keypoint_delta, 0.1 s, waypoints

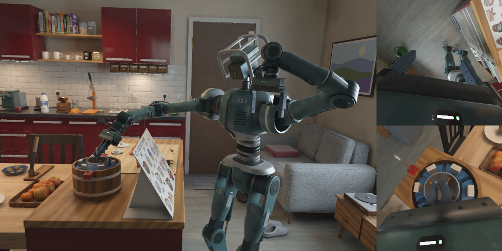R -402 387 1197, -49 70 -52, -72 1 69, 9. L 282 139 973, 0 100 0, -63 0 77, 110. Base. Camera 564, 1 20 98, 100 -3 0

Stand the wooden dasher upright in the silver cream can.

R500502500495500507507500494 L500500500 B500500500
